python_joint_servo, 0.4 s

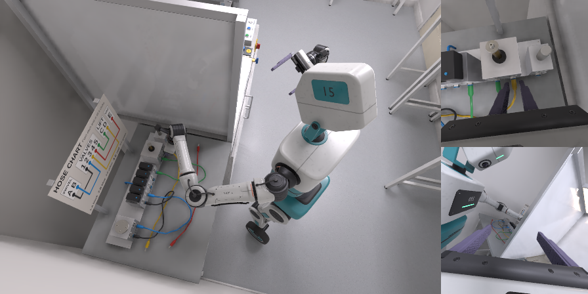R joints 29 31 25 123 -58 92 -43, 341 -171 353, 11 99 -7, 92 -8 39, 128. L joints 74 51 -68 85 -118 88 61, 594 379 59, 29 17 -94, 51 -86 0, 28. Torso joints 390. Base. Camera 8 609 1243, 30 -33 -89, -72 -69 1
right.servo_j([0.508, 0.549, 0.433, 2.149, -1.017, 1.611, -0.757])
right.gripper.move(0.128)
left.servo_j([1.292, 0.891, -1.193, 1.476, -2.062, 1.538, 1.062])
left.gripper.move(0.028)
torso.move(0.390)
base.move(0.000, 0.000, 0.000)

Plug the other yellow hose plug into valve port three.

left.servo_j([1.308, 0.934, -1.176, 1.548, -2.048, 1.602, 1.137])
